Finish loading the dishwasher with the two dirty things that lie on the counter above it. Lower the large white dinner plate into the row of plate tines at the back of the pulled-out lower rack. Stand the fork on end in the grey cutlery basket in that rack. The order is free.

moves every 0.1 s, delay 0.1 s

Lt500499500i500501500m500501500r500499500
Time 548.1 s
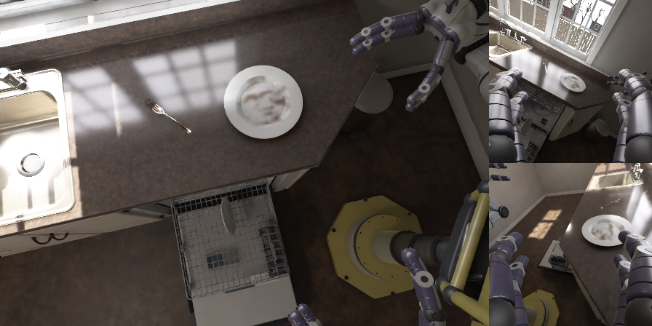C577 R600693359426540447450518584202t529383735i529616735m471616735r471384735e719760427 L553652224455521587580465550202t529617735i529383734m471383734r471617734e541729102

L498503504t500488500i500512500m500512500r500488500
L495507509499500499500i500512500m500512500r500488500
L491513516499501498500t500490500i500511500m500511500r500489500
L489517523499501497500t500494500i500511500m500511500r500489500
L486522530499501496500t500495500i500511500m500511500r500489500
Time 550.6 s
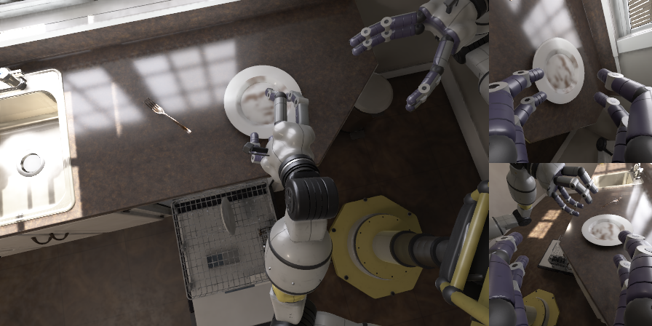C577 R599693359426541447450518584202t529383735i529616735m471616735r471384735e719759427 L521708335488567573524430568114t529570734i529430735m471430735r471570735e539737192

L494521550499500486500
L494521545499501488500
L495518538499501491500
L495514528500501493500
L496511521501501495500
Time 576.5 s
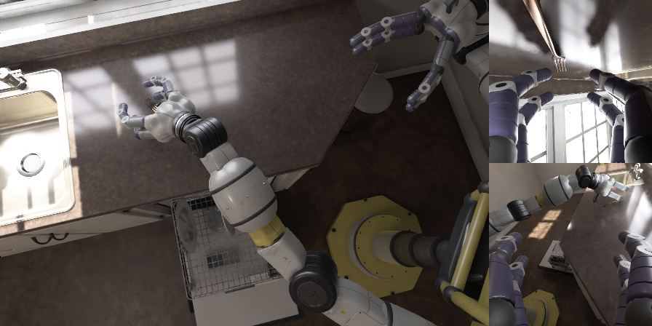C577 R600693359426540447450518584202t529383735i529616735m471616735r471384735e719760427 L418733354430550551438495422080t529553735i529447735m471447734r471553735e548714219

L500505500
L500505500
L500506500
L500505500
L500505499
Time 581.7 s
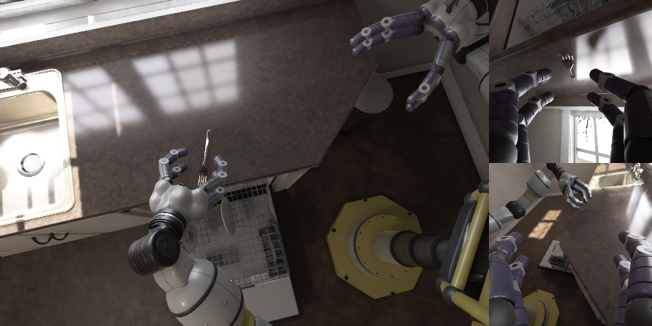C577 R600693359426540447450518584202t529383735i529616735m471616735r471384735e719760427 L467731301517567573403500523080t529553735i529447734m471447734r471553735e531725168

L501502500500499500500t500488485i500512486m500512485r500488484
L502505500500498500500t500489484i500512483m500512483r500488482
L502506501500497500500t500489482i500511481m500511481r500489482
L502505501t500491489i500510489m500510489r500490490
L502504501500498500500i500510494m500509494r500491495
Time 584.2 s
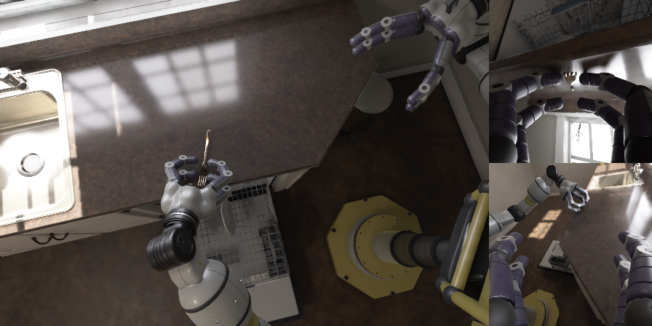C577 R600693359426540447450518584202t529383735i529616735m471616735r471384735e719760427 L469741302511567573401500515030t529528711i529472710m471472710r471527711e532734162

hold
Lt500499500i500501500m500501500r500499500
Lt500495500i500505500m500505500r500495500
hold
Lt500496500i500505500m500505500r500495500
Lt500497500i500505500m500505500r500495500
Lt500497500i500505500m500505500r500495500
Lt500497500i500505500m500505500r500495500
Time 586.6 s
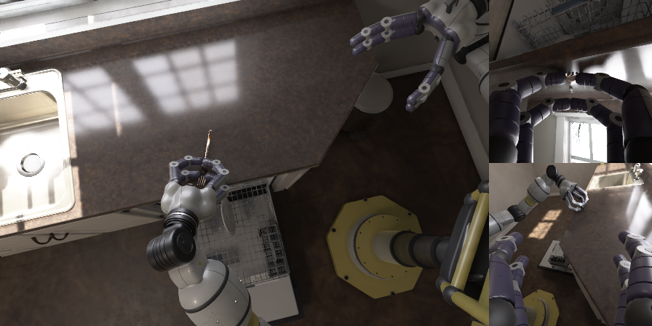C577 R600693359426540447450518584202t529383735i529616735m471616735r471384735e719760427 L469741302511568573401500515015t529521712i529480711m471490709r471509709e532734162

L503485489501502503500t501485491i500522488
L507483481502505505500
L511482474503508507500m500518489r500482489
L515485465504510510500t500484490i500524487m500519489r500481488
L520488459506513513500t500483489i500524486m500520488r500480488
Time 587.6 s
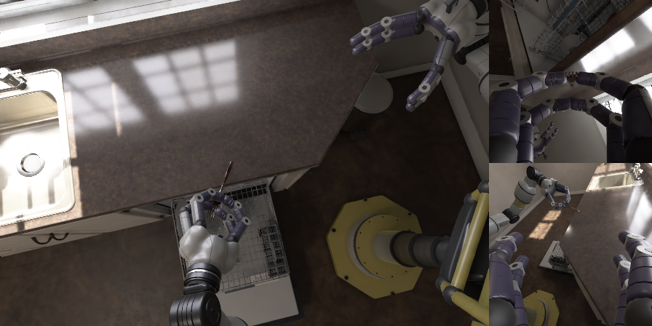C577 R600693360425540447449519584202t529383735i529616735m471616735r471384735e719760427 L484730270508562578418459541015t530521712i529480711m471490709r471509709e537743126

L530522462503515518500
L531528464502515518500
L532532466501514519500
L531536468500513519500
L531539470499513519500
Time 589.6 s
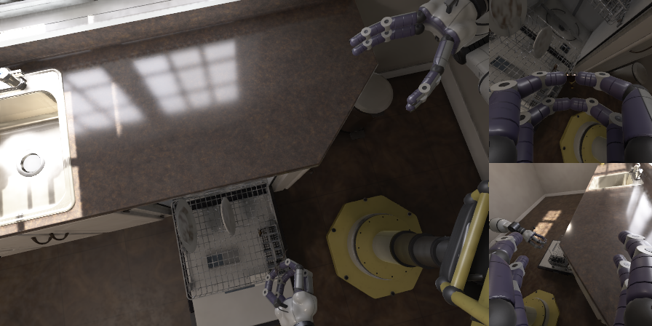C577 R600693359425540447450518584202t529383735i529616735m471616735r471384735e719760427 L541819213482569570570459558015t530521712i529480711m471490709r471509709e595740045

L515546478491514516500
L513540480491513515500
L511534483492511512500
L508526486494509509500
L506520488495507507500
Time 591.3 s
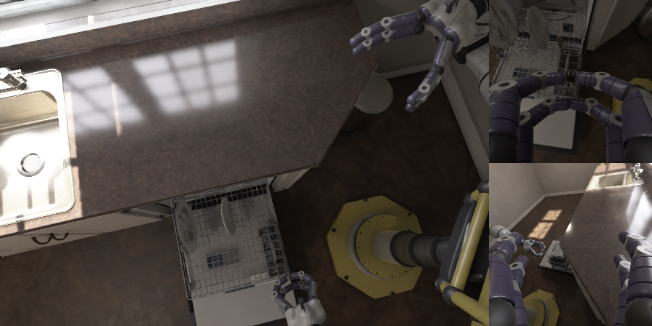C577 R600693359426540447450518584202t529383735i529616735m471616735r471384735e719760427 L550847199478574563594500534015t530521712i529480711m471490709r471509709e600738042

L500501499i502524486
L500503497i502524486
L499505495i502524486
L498508494i502524486
L498511494i502524486
L499515495i502524486
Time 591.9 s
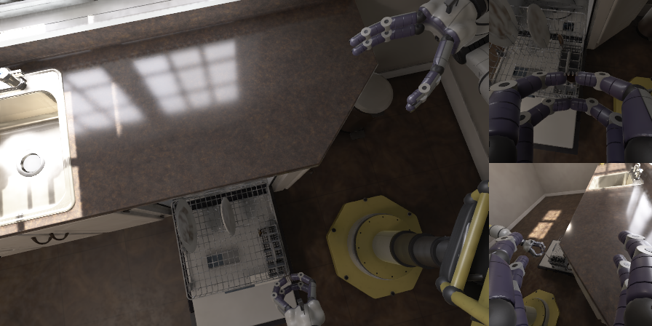C577 R600693359426540447450518584202t529383735i529616735m471616735r471384735e719760427 L550850197478574563594500534015t530521712i529480711m471490709r471509709e600737041

L499519497499500501500i502524486
L500524499i502524486
L500527500500500500500i502524486
L501529500i502524486
L501529500i502524486
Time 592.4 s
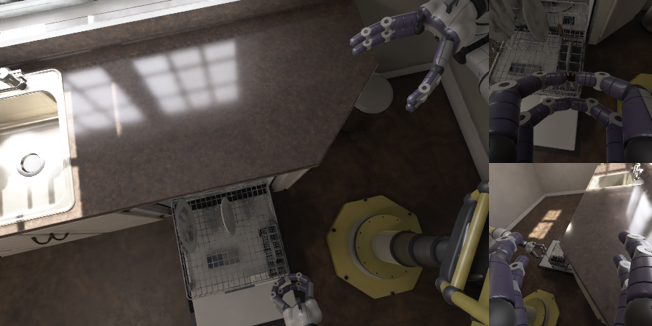C577 R600693359426540447450518584202t529383735i529616735m471616735r471384735e719760427 L550861195478574563594500533015t530521712i529480711m471490709r471509709e603746043

L501529500i502524486
L501527500i502524486
L500521500i502524486
L500515500i502524486
Li502524487
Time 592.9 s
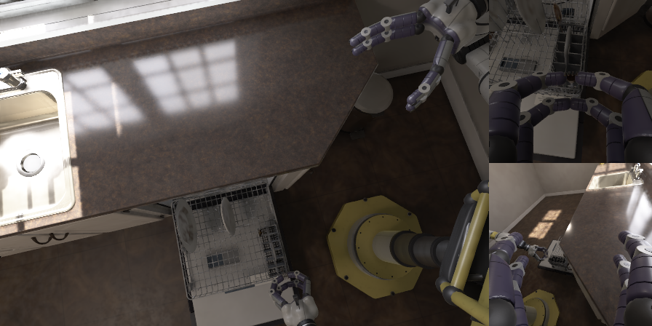C577 R600693359426540447450518584202t529383735i529616735m471616735r471384735e719760427 L550876196478574563594500533015t530521712i529480711m471490709r471509709e606757046

L500501500t499483489i502524487
Li502524486
Li502524486
Li502524486
L500502500i502524486
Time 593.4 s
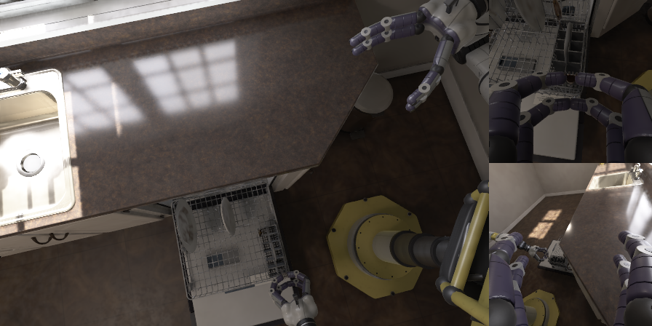C577 R600693359426540447450518584202t529383735i529616735m471616735r471384735e719760427 L550877196478574563594500533015t529521712i529480711m471490709r471509709e607759046

L500505500i502524486
L500506500i502524486
L500506500i502524486
L500505500i502524486
L500505500i502524486
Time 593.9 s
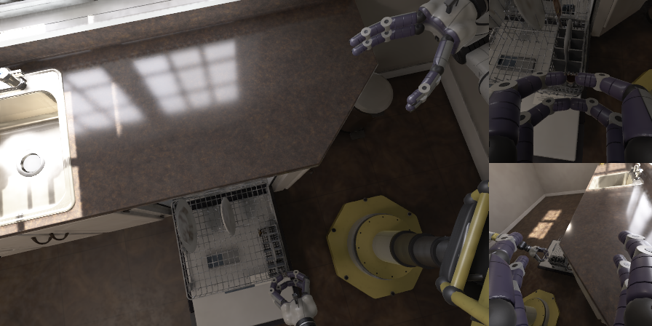C577 R600693359426540447450518584202t529383735i529616735m471616735r471384735e719760427 L550880196477574563594500533015t529521712i529480711m471490709r471509709e607760047

L500505500499499500500i502524486
L501506500i502524486
L501506500i502524486
L500505499i502524486
L500500499i502524486
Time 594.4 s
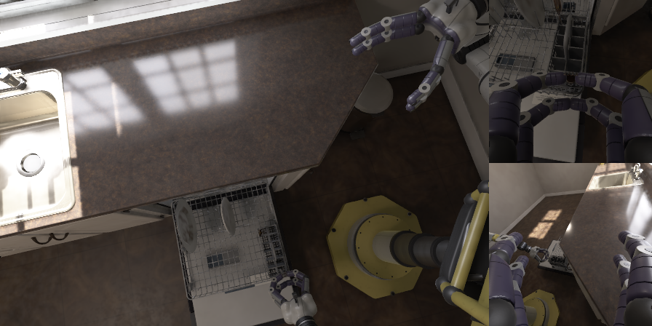C577 R600693359426540447450518584202t529383735i529616735m471616735r471384735e719760427 L550882196477574563594501534015t529521712i529480711m471490709r471509709e608763047

Li502524486
Li502524486
Li502524486
Li502524486
Li502524486
Lt500491495i501513493m500510494r500490494
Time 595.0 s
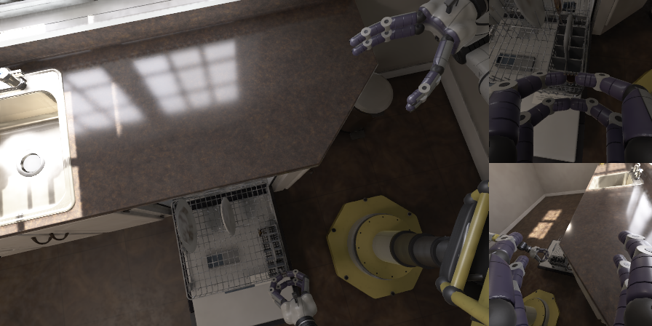C577 R600693359426540447450518584202t529383735i529616735m471616735r471384735e719760427 L550882196477575562594501534015t529521712i529480711m471490709r471510709e608763047

Lt500500499i500501500m500501500r500499500
L500500499t500502500i500498500m500498500r500502500
Lt500504500i500495500m500497500r500503500
Lt500510500i500489500m500487500r500514500
Lt501514501i500485500m500479501r500521501
Lt501509500i500491499
Lt501503499r500510500
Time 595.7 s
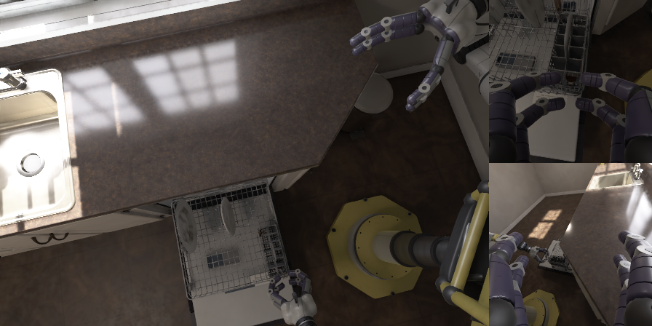C577 R600693359426540447450518584202t529383735i529616735m471616735r471384735e719760427 L550882196477575562594501534040t529534712i529468711m471473710r471527710e608763047

L501498498r500504500
L502494495t500499499
L503487490m500499500
L505479486
L507473482
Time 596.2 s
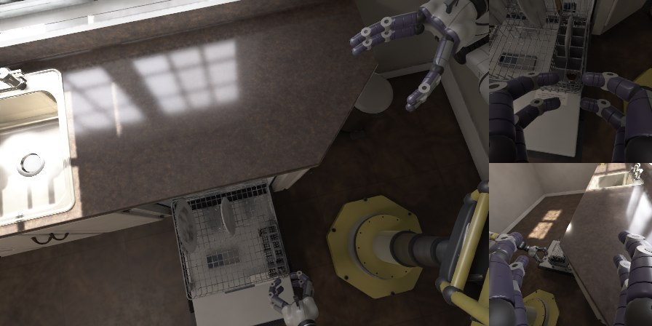C577 R599693359426540447450518584202t529383735i529616735m471616735r471384735e719760427 L551878192477575562594501534042t530534710i529466710m471467710r471533710e608759045

L508467479
L507470482e486446489
L504481490
L501493496
L501497498
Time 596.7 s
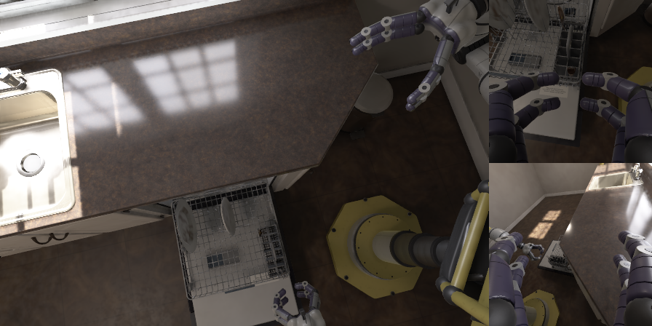C577 R600693360425540447450518584202t529383735i529616735m471616735r471384735e719760427 L554865184477575562594501534042t530534710i529466710m471466711r471533711e604736039

L501496498
L501496498
L501497498
L501496498e494490501
L501496498
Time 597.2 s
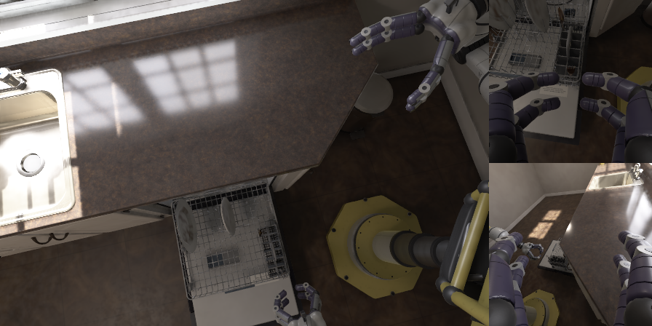C577 R600693359426540447450518584202t529383735i529616735m471616735r471384735e719760427 L555862183477575562594501534042t530534710i529466710m471466711r471533711e602730039

L500496498
L501496498
L501496498
L501496498
L501496497
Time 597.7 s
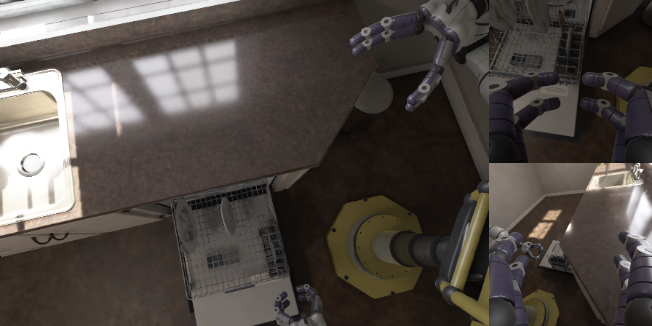C577 R600693359426540447450518584202t529383735i529616735m471616735r471384735e719760427 L555860182477575562594501534042t530534710i529466710m471466711r471533711e600727039

L501497497
L501497498
L500496498
L501496498
L501497500
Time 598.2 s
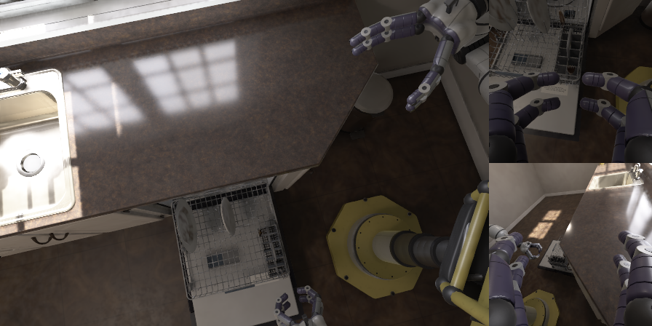C577 R600693359426540447450518584202t529383735i529616735m471616735r471384735e719760427 L555858181477575562594501534042t530534710i529466710m471466711r471533711e598722039

L502498504501501500500e505505498
L501497506e514515495
L501497503e521518492
L501497498e525517491
L500495493e530514489
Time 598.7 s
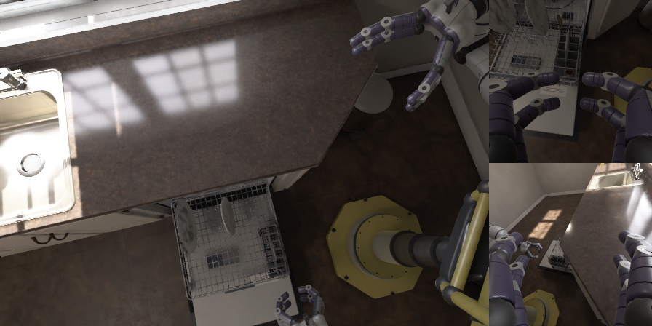C577 R599693359426540447450518584202t529383735i529616735m471616735r471384735e719760427 L556857182478574563594500533042t530534710i529466710m471466711r471534711e602725038

L501494489500499500500e529507489
L502490489e527504491
L502487491e525499490
L503486491e526500491
L502485492e529505492
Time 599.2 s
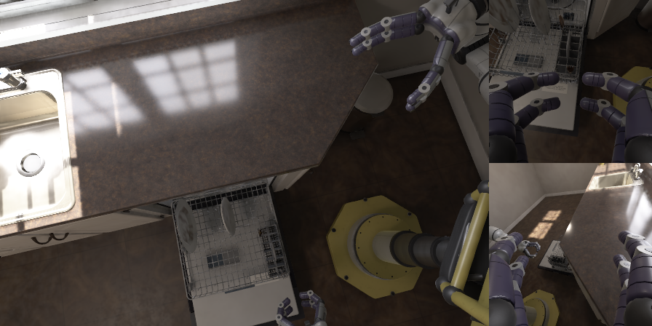C577 R600693359425540447450518584202t529383735i529616735m471616735r471384735e719760427 L557851177478575563594500534042t530534710i529466710m471466711r471534711e616727033

L503485492e536512492
L503484491e541516493
L503484492e539516495
L502490496e524510497
hold
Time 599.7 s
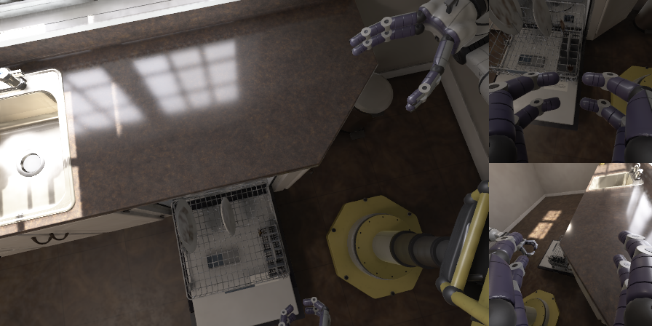C577 R600693359425540447449518584202t529383735i529616735m471616735r471384735e719760427 L559843172477575563594500534042t530534710i529466710m471466711r471534711e634732029

L499501500
hold
hold
hold
hold
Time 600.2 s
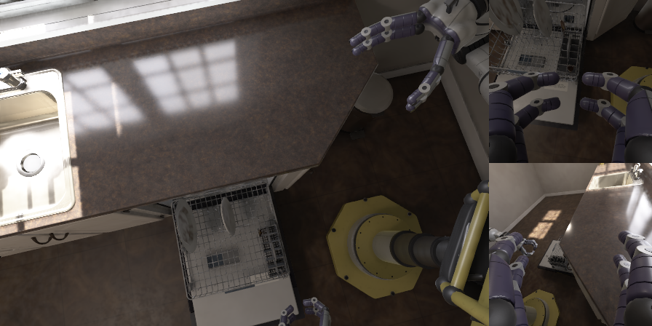C577 R600693359426540447450518584202t529383735i529616735m471616735r471384735e719760427 L558843172477575563594500534042t530534710i529466710m471466711r471534711e636733029

hold
hold
hold
hold
hold
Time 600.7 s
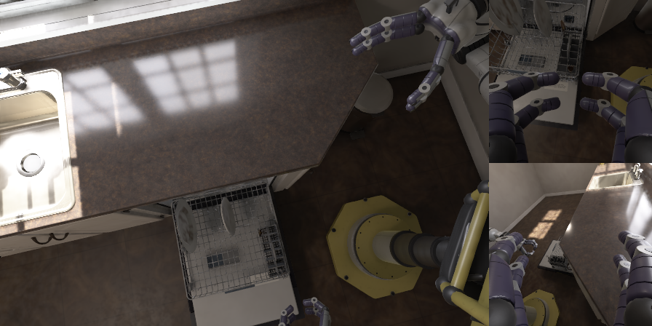C577 R600693359426540447450518584202t529383735i529616735m471616735r471384735e719760427 L558843172477575563594500534042t530534710i529466710m471466711r471534711e636733029

done
